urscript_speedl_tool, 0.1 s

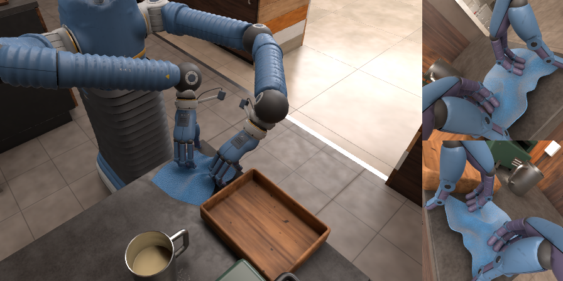R -64 714 657, 12 99 4, -24 6 -97, 64, tips 15 5 143, 22 85 142, 5 83 140, -10 84 137. L 37 712 580, -7 100 0, 82 6 57, 62, tips 15 -2 144, 23 -80 142, 6 -79 142, -11 -80 138. Camera 1651, -2 71 71, 100 2 0

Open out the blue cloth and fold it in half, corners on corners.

speedl(in_tool([0.007, -0.022, -0.002, 0.00, 0.00, 0.00]), a=5) # right
rq_move(103) # right
set_thumb([0.000, 0.000, 0.000]) # right
set_index([0.000, 0.000, 0.000]) # right
set_middle([0.000, 0.000, 0.000]) # right
set_ring([-0.008, -0.016, 0.007]) # right
speedl(in_tool([0.003, 0.036, -0.002, 0.00, 0.00, 0.00]), a=5) # left
rq_move(117) # left
set_thumb([0.000, 0.000, 0.000]) # left
set_index([0.000, 0.000, 0.000]) # left
set_middle([0.000, 0.000, 0.000]) # left
set_ring([0.000, 0.000, 0.000]) # left
